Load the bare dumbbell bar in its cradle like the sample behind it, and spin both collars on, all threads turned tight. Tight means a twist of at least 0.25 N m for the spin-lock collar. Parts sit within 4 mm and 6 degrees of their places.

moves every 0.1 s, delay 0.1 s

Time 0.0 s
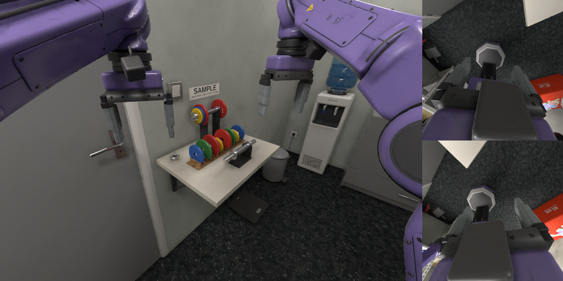C527 R543532354500600500597500523094e554517281 L463538331500600500597500523094e440521259 E486527

hold
R500498500 L500498500
R500493500e500493500 L500492500e500493500
R500485500e500484500 L500484500e500484500
R500475500e500476500 L500475500e500476500
R500466499e498473503 L500467499e502473503
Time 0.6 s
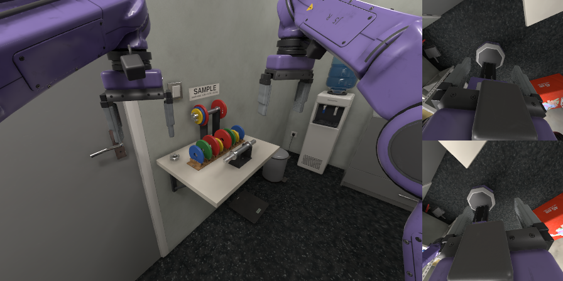C527 R543532354500600500597500523094e554517281 L463538331500600500597500523094e441521259 E486527

R500463499e497473505 L500464499e503473505
R500465500e497473504 L500465500e502473504
R500468501e499472502 L500468501e501472502
R500470501e500470501 L500470501e500470501
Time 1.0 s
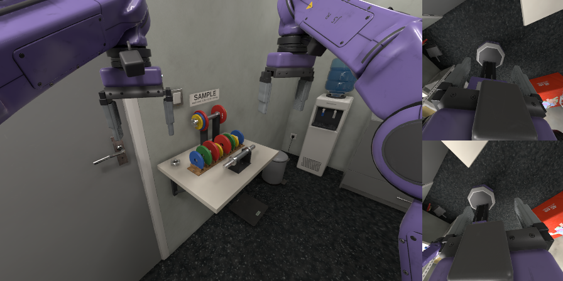C527 R543530354500600500597500523094e553517282 L463536331500600500597500523094e441521260 E486527

R500469500e500469500 L500470500e500469500
R500469499e500469500 L500469499e500469500
R500469499e500470500 L500469499e500470500
R500470500e500470500 L500470500e500470500
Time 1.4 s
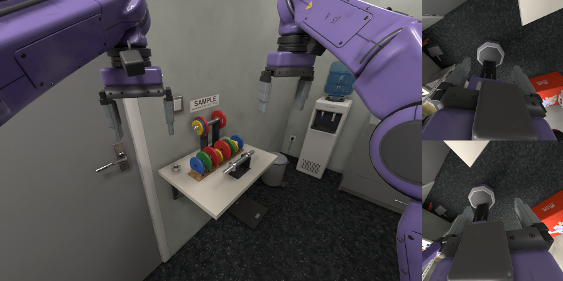C527 R543530354500600500597500523094e553517282 L463536331500600500597500523094e441521260 E486527

R500471500e501469499 L500471500e500469499
R500475500e502468496 L500475500e498467497
R500481500e504471495 L500481500e497470495
hold
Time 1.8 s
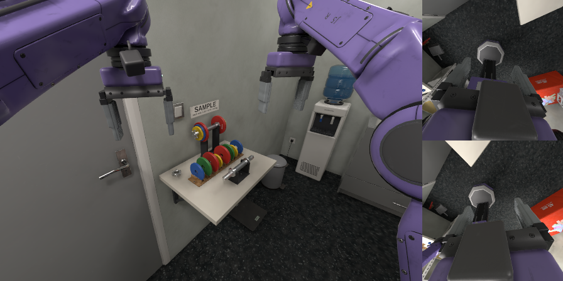C527 R543531354500600500597500523094e553518282 L463537331500600500597500523094e441522260 E486527

hold
hold
hold
hold
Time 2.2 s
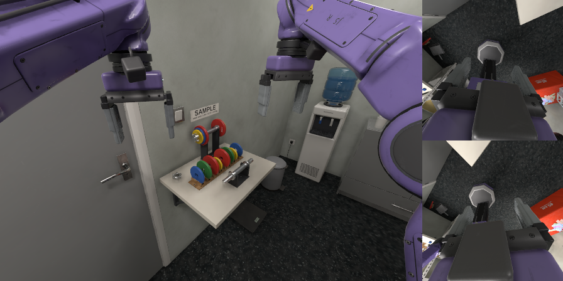C527 R543532354500600500597500523094e554517281 L463538331500600500597500523094e440521259 E486527

hold
hold
R500500499
R501502500500499498500
R503505500499497496500
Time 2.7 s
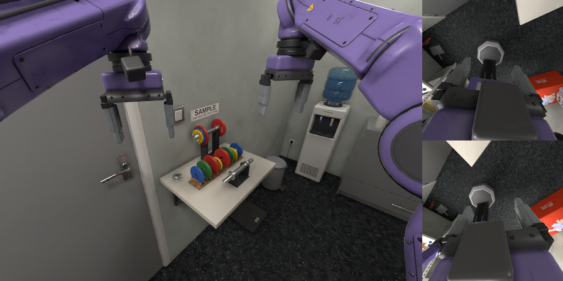C527 R543532354500600500597500523094e554517281 L463538331500600500597500523094e440521259 E486527

R506509500499495493500
R508513500498492490500e502499497
R510516500498489487500e503498495
R512519500498485483500e504497495
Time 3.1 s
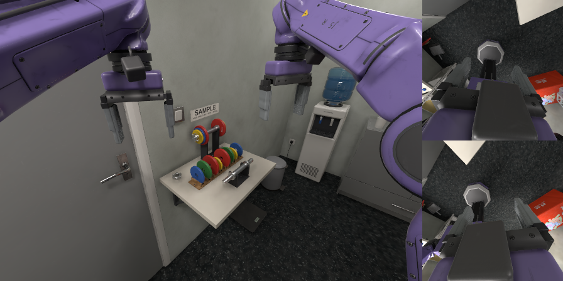C527 R545535354507600499596493528094e554517280 L463538331500600500597500523094e440521259 E486527

R514520501498482480500e503497493
R513520502498478477500e503496492
R512519504498473473500e504496491
R508517506498468470500e504495490
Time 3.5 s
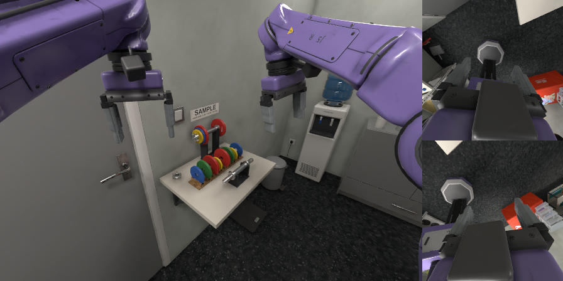C527 R549542355531595500583473549094e555515278 L463538331500600500597500523094e440521259 E486527

R504513508499463467500e505494488
R496509511500458464500e505494486
R486503514502453461500e506494485
R471497518504446457500e507494484
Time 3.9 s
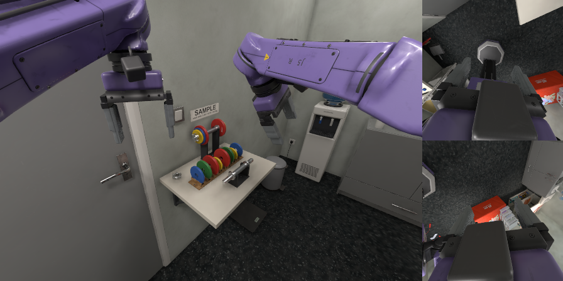C527 R550546358559578519542450576094e556514274 L463538331500600500597500523094e440521259 E486527

R451492524504436454500e511496488
R429490532503425454500e519500497
R411490540500417457500e529507511
R402488544499415461500e538515524
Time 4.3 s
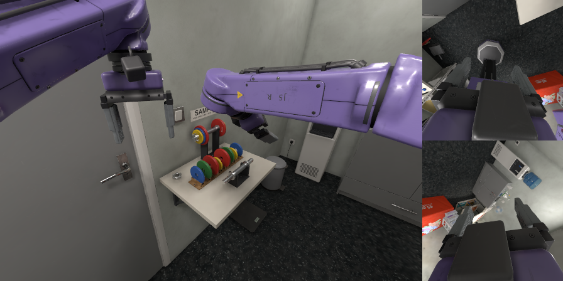C527 R533543367559547566459448575094e561513272 L463538331500600500597500523094e441521259 E486527

R400482542501417465500e545523534
R406473534508420466500e549530538
R415466523516425466500e550534537
R425470510524431464500e546535533
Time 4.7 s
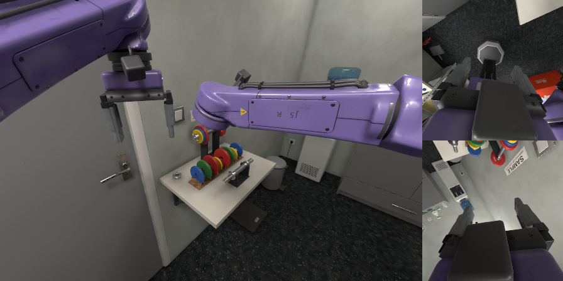C527 R503537378502532595404475511094e574520282 L463538331500600500597500523094e441521259 E486527

R432490498528436459500e537532527
R434525487530441454500e524525520
R436558475529443451500e513518515
R438575464529445453500e504510510
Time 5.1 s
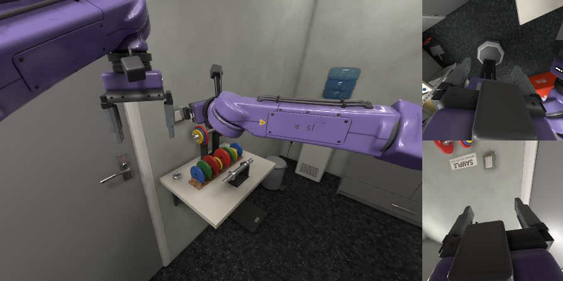C527 R482539376452517586418525449094e582528289 L463538331500600500597500523094e440521259 E486527

R443569453528446459500e499505506
R450549445528447466500e496500502
R459529440526448472500e494496498
R468518439525450475500e493493496
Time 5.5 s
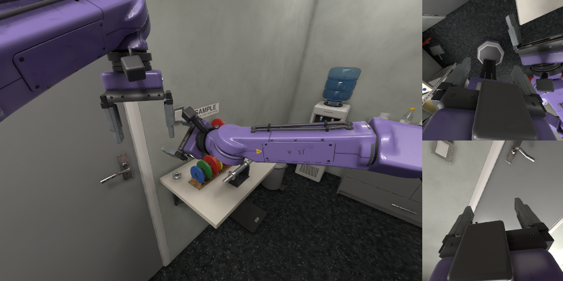C527 R465555361419522555472568432094e582529290 L463538331500600500597500523094e440521259 E486527

R479517440522452475500e493492495
R492523443520454473500e493492495
R504530449519457470500e493493495
R517536456517460468500e493493494
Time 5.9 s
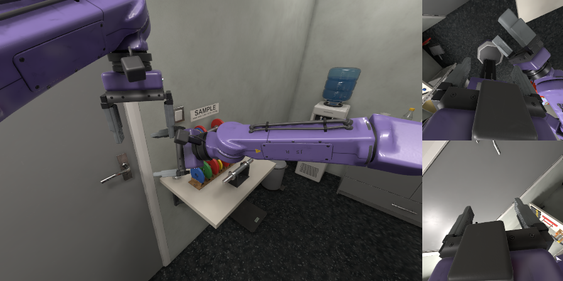C527 R460562343409537518524582449094e580527289 L463538331500600500597500523094e440521259 E486527

R528539464516464466500e492493494
R538540473515468465500e493493494
R546539482514471464500e493493494
R552536490513474464500e493494495
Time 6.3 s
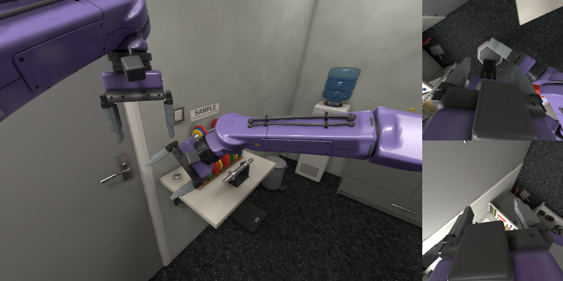C527 R469573332425566495566572479094e578525287 L463538331500600500597500523094e440521259 E486527

R556531497512478465500e493494495
R557526503511481466500e493495495
R557520507510484467500e494495496
R555514510509486469500e494495496
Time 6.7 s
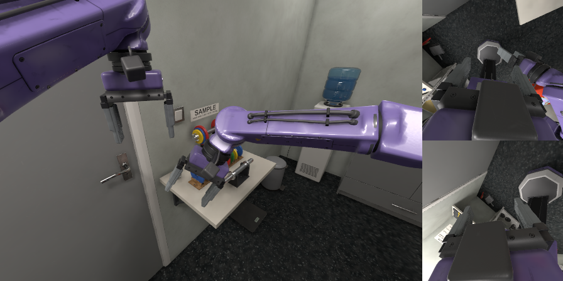C527 R485582330455589491589545504094e576523285 L463538331500600500597500523094e440521259 E486527

R552509512509489471500e494496497
R548505513508491474500e495496497
R543502513507493477500e495497497
R537499512506495481500e496497497
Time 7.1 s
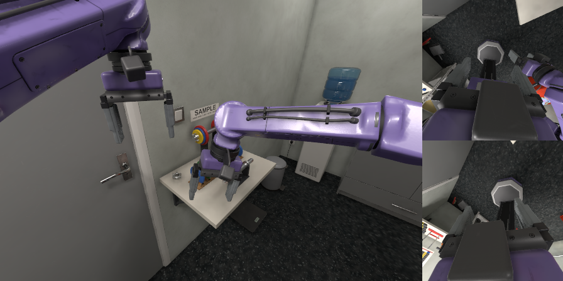C527 R500585333483598496597517518094e575522284 L463538331500600500597500523094e440521259 E486527

R530498511504496484500e496498498
R523497508503497488500e497498498
R516498506502498492500e497498499
R509498504502499495500e499499499
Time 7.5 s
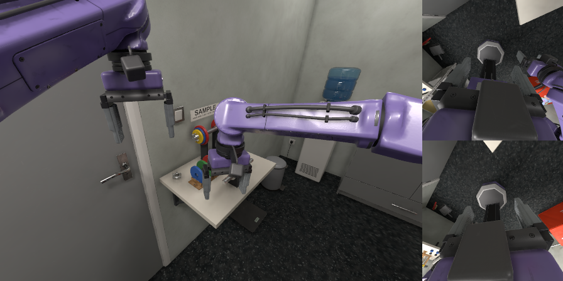C527 R508584336498600499597502523094e574521284 L463538331500600500597500523094e440521259 E486527

R504499502
hold
hold
hold
B501500498
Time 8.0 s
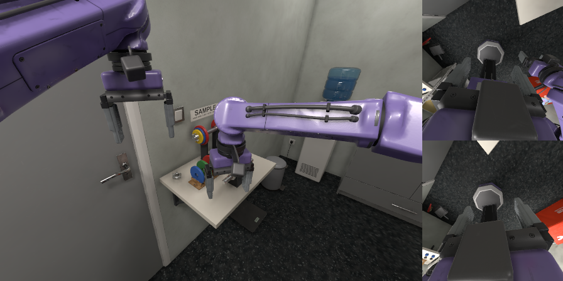C527 R510584337500600500597500523094e574521284 L463538331500600500597500523094e440521259 E486527

B504500492
B508500483
B513500473
R501501502 B518499465
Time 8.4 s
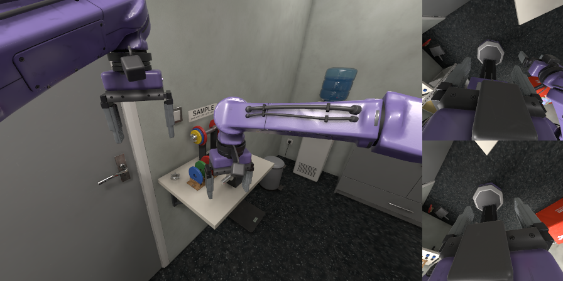C527 R510584337500600501597500523094e575521284 L463538331500600500597500523094e441521261 E486527

R502501502 L502501502 B522499457
B526499449
B529499443
B533498435
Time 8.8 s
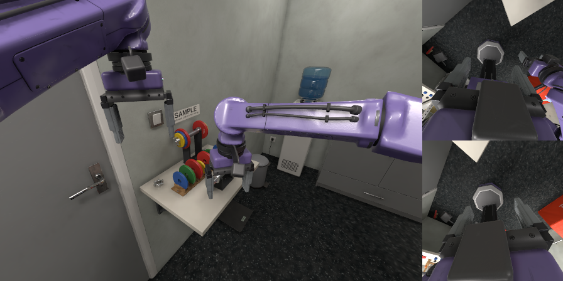C527 R510584337500600500597500523094e574521284 L463538331500600500597500523094e441521259 E486527

R501500500 L501500501 B536498429
B538497423
B540497420
B543497415
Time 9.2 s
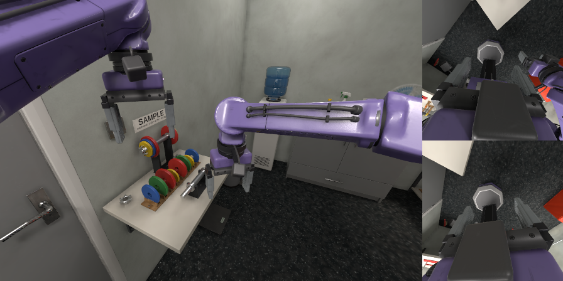C527 R510584337500600500597500523094e576521283 L463538331500600500597500523094e442521263 E486527

B545496414
R501500500 L501500500 B545496410
L501500501 B545496409
B546496411
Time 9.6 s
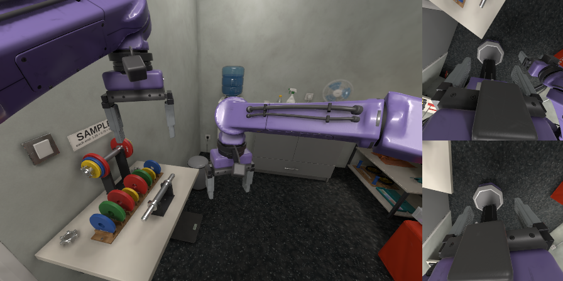C527 R510584337500600500597500523094e577521283 L463538331500600500597500523094e442521263 E486527

B546496411
B545496412
B544496414
B542496417
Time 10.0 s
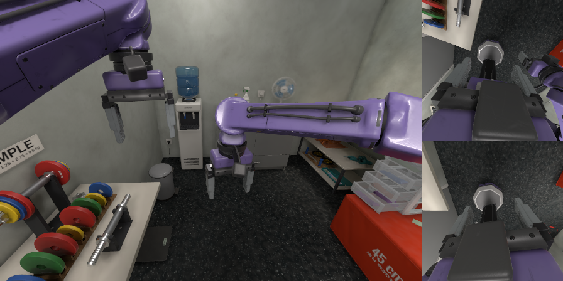C527 R510584337500600500597500523094e576521283 L463538331500600500597500523094e442521263 E486527

B540497422
B537497427
B535497432
B532497437
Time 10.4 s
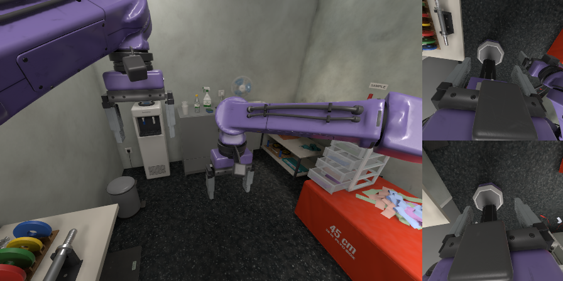C527 R510584337500600500597500523094e575521283 L463538331500600500597500523094e441521259 E486527

B528498446
B524498454
R499499499 L499499498 B520499461
R498499498 B516499468
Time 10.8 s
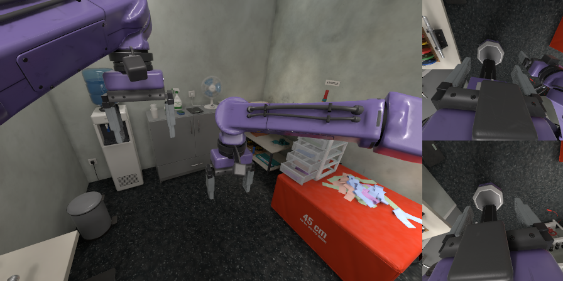C527 R510584336500600500597500523094e574521283 L463538331500600500597500523094e441521259 E486527

B512499477
B508499484
R499499499 L498500498
B506499501
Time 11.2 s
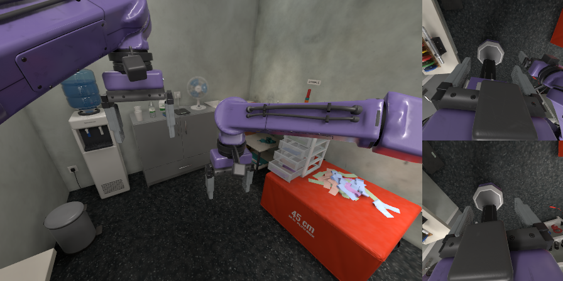C527 R510584337500600500597500523094e574521283 L463538331500600500597500523094e441521259 E486527

B514499509
B525500519
R498502504499500500500 B535500531
R497503506 B545501541
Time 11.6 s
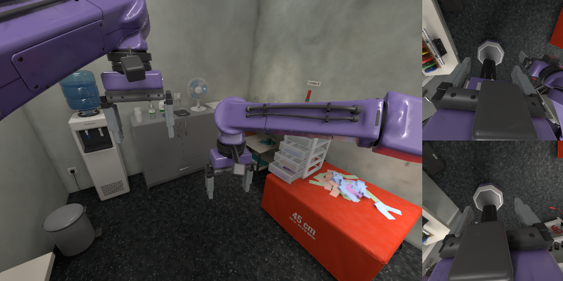C527 R509583337500600501597500523094e574521285 L463538331500600501597500523094e440521261 E486527

B554502547
L497500501 B560503554
B566504557
R498500500 L498500500 B571504559
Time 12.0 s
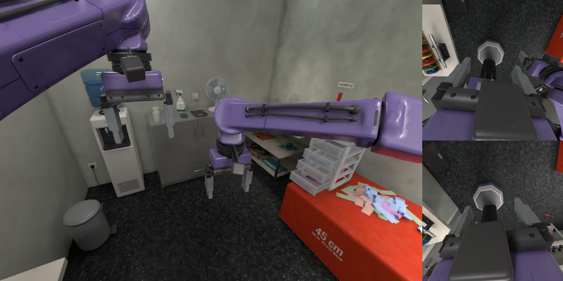C527 R509584337500600500597500523094e574521284 L463538331500600500597500523094e440521259 E486527

B575505561
B576505561
B576506562
B574505558
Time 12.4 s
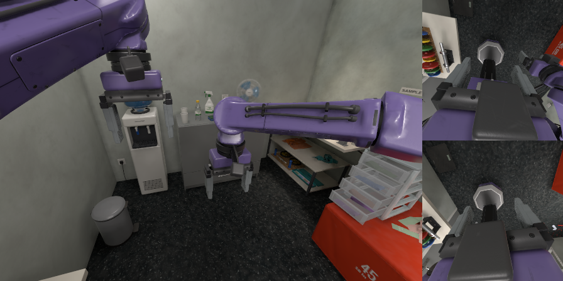C527 R509584337500600500597500523094e571521288 L462538331500600500597500523094e438521261 E486527

B572505555
B567504549
B562504546
B554504540
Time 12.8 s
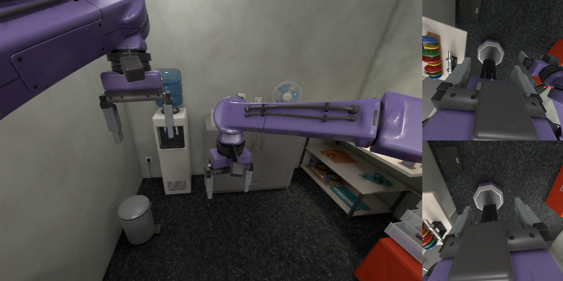C527 R509584337500600500597500523094e572521287 L463538331500600500597500523094e439521260 E486527

B546503534
B536502525
L501498496 B527502516
R503499497 L503498497 B517502510
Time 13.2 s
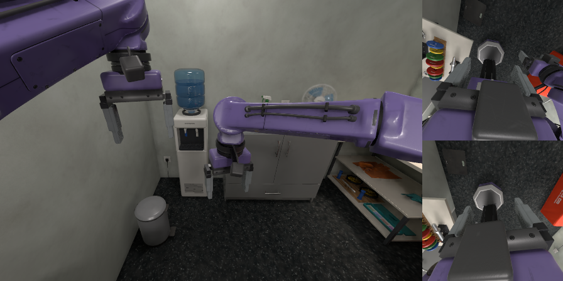C527 R509584336500600499597500523094e574521284 L463538331500600500597500523094e440521259 E486527

R504499497 B507501504
B501501505
B499501514
B499501526
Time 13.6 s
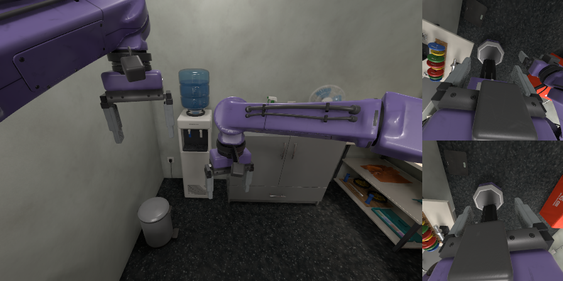C527 R510584337500600500597500523094e573521284 L463538331500600500597500523094e440521259 E486527

R497500500 L497500500 B499501535
B500501542
R497500501 B501501549
B500501556
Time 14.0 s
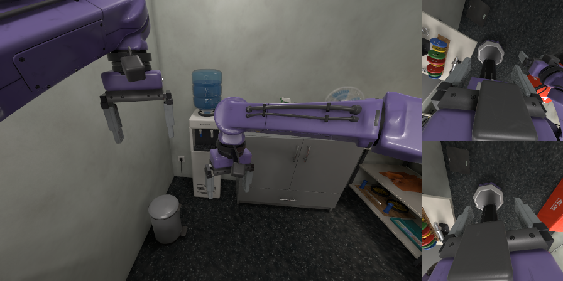C527 R509584337500600500597500523094e573521285 L463538331500600500597500523094e440521258 E486527

B500501562
B499501569
B500501575
R498500500 L498500499 B499502580
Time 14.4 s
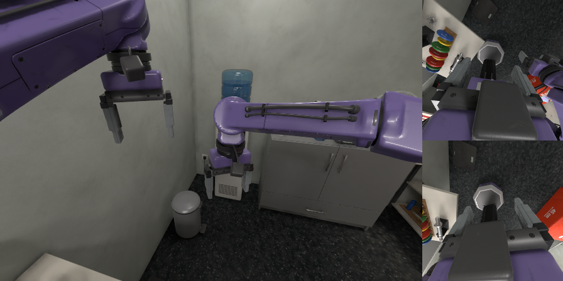C527 R509584337500600500597500523094e572521286 L463538331500600500597500523094e439521257 E486527

B500502584
B499502586
B500502589
B499502590
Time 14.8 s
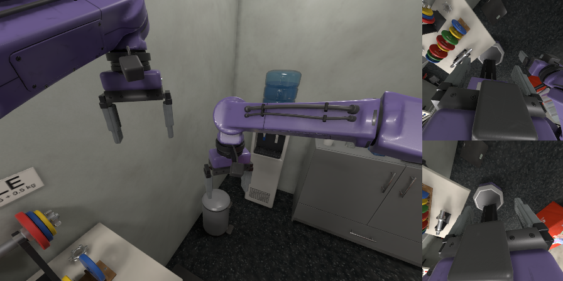C527 R509584337500600500597500523094e574521283 L462538330500600500597500523094e440521259 E486527

B499502591
L499500500 B499502590
B499502591
B499502588
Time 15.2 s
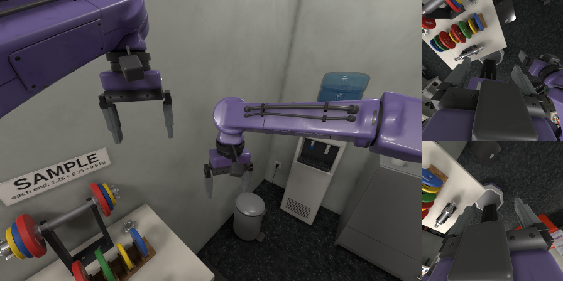C527 R509584337500600500597500523094e571521286 L462538330500600500597500523094e439521257 E486527

B498502585
B499502581
B498502577
B498502571
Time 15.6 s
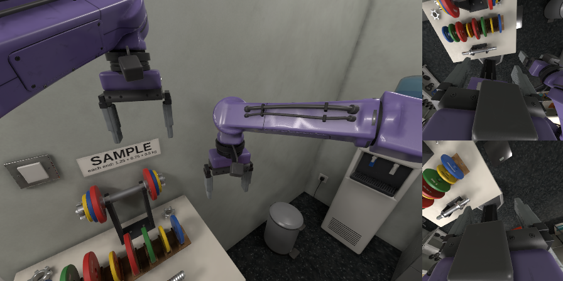C527 R509584337500600500597500523094e572521286 L462538331500600500597500523094e439521257 E486527

L501500500 B498502565
B498502559
B498503551
R501500500 B498503543
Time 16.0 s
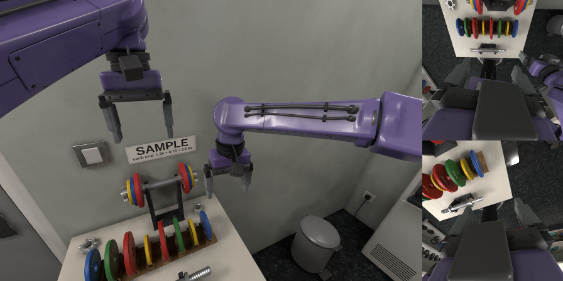C527 R509584337500600500597500523094e573521285 L462538331500600500597500523094e440521258 E486527

L502500500 B499503536
R502500500 B499503526
B499503517
R502500500 L502500500 B499503508
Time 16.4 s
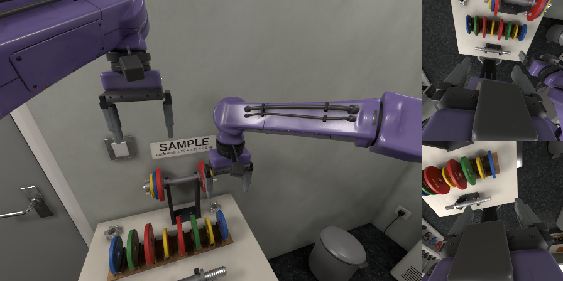C527 R509584337500600500597500523094e574521284 L463538331500600500597500523094e440521259 E486527

hold
hold
hold
hold
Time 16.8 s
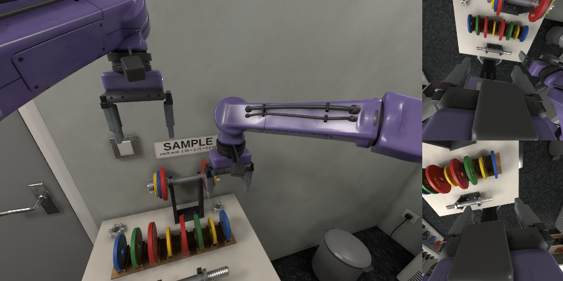C527 R509584337500600500597500523094e574521284 L463538331500600500597500523094e440521259 E486527

hold
B500500500 E503506
E512527
E527558
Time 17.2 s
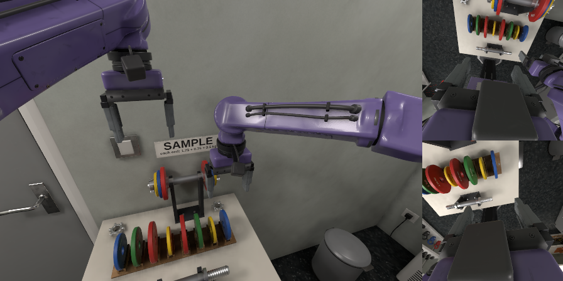C527 R510584337500600500597500523094e574521283 L463538331500600500597500523094e441521259 E486528

E541589
E548604
E545598
E532570
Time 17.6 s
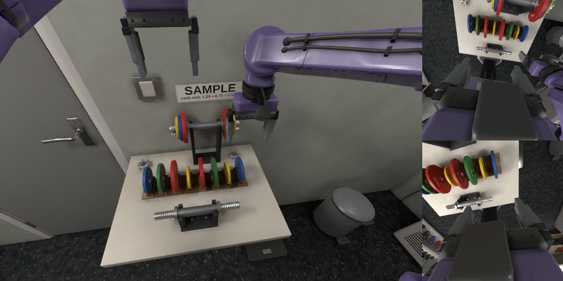C549 R528576337500600500600500506094e583513273 L481530339500600500600500506094e447513272 E496549

hold
hold
hold
hold
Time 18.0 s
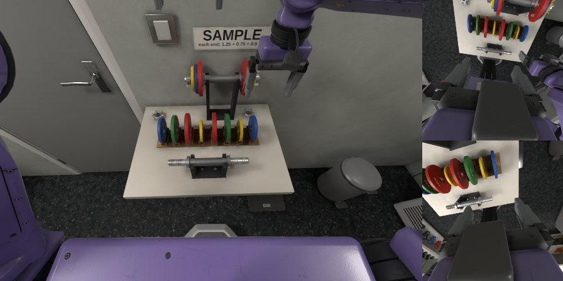C557 R535574337500600500600500499094e585511270 L488528342500600500600500499094e449511277 E500557

hold
hold
R496502501500500500460 L498508501500500500460
R492505503500500500460 L497518502500500500460
R484510506500500500461 L493533504500500500460
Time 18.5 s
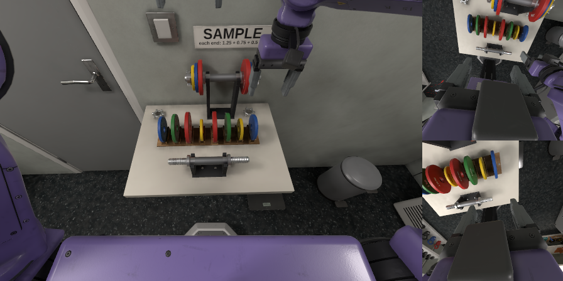C557 R534574337500600500600500499054e584511270 L488530342500600500600500499059e448510277 E500557

R476515509 L490546506500499500480
R469520512500499500500 L488558508
R463524514 L487566508
R461528516 L487570508
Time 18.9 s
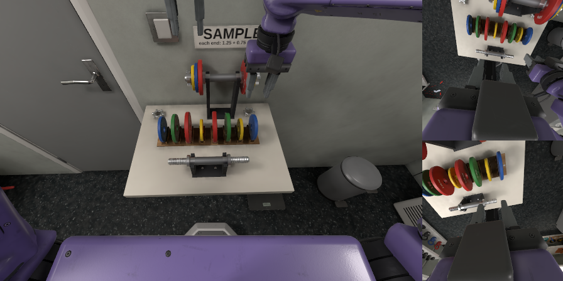C557 R528578339500600500600500500038e580511274 L485542344500600500600500500039e444508274 E500557

R460531516500499500500e470511528 L487572508
R461533515e471514528 L487573508e485502506
R462535515 L487573508500499500500e487505510
R464538514501499501500 L488573508
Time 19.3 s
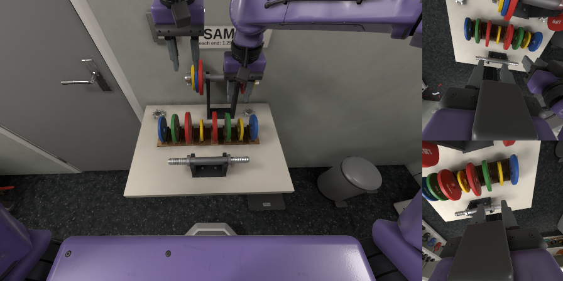C557 R515589345501600499600499501038e569515284 L481567346500600500600500500039e438508274 E500557

R466540514 L488573507
R470543512 L489573506
R474545511 L490573506
R480547508500499500500 L491573505
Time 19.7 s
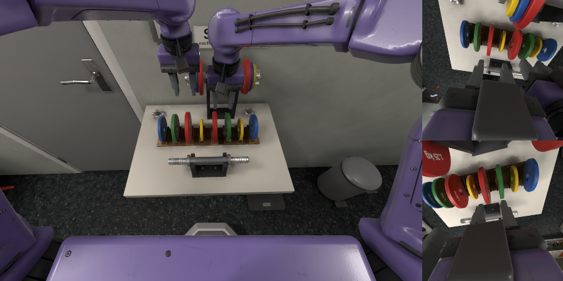C557 R505601349500600500600500501038e560521291 L478589349500600499600500501039e437510279 E500557

R485546507 L493572505501499500500
R491542505e490519515 L494568504e502518523
R496536503 L496561502
R499527501 L498548501
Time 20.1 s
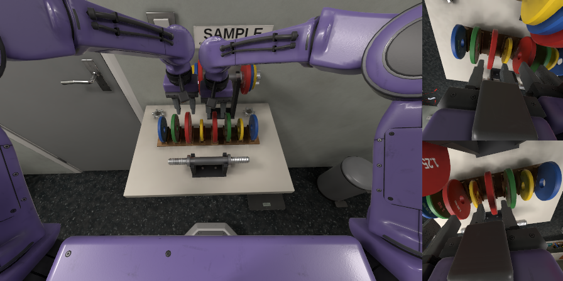C557 R501615351500600499600500502038e556527296 L476611350500600500600500502039e438516286 E500557

R501520500 L499535500
L500521500
hold
hold
